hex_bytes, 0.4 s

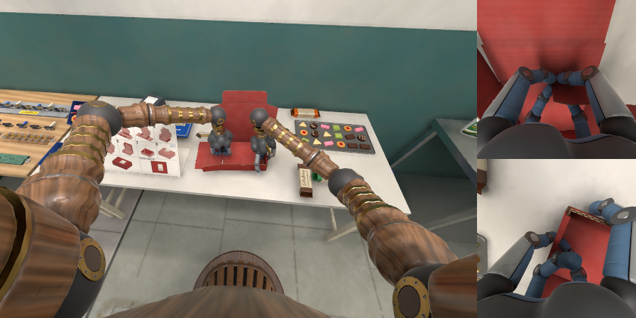R 148 803 575, 21 98 -4, -86 21 46, 4, tips 0 -11 180, 91 -1 178, 5 12 177, 28 -1 105. L -92 820 628, 1 100 7, -70 -4 72, 13, tips 0 15 173, 15 1 173, -1 -17 173, -16 0 174. Base. Head 5 55. Camera 1685, 0 82 57, 100 0 0

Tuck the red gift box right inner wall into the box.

7F47FB808800800800FFF8008008007EF8118168008008008008008007FE804804800800800DEF800800800800800800800800800800800800800800800800800
